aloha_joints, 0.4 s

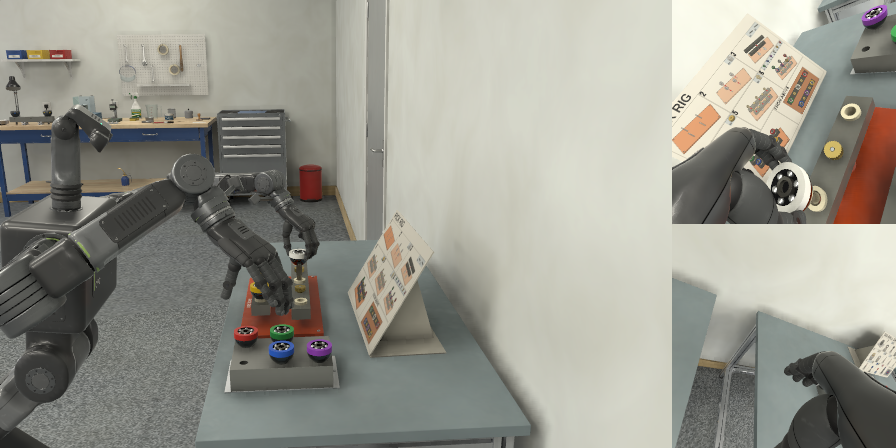R joints 134 71 -97 101 -103 96 -128, 474 -431 321, 0 0 -100, 88 -47 0, 96, tips 15 -12 123, 21 106 124, 4 106 125, -13 107 122, -28 104 102. L joints 104 62 -91 93 96 -59 -4, 556 297 163, 0 0 -100, -82 57 0, 48, tips 15 -14 124, 24 -77 125, 6 -78 126, -10 -43 56, -22 -42 51. Torso joints 226. Base. Camera 535 -1391 706, 7 96 -26, 100 -8 -1
[1.821, 1.089, -1.593, 1.624, 1.683, -1.028, -0.075, 0.50, 0.015, -0.014, 0.124, 0.024, -0.077, 0.125, 0.006, -0.078, 0.126, -0.010, -0.043, 0.056, -0.022, -0.042, 0.051, 2.342, 1.243, -1.686, 1.760, -1.800, 1.669, -2.228, 1.00, 0.015, -0.012, 0.123, 0.021, 0.106, 0.124, 0.004, 0.106, 0.125, -0.013, 0.107, 0.122, -0.028, 0.104, 0.102, 0.226, 0.000, 0.000, 0.000]

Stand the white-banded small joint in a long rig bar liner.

[1.802, 1.093, -1.595, 1.628, 1.674, -1.009, -0.077, 0.35, 0.016, -0.040, 0.119, 0.022, -0.064, 0.123, 0.006, -0.064, 0.122, -0.010, -0.043, 0.056, -0.021, -0.041, 0.051, 2.342, 1.243, -1.686, 1.761, -1.800, 1.669, -2.228, 1.00, 0.015, -0.012, 0.123, 0.021, 0.106, 0.124, 0.004, 0.106, 0.125, -0.013, 0.107, 0.122, -0.028, 0.104, 0.102, 0.227, 0.000, 0.000, 0.000]
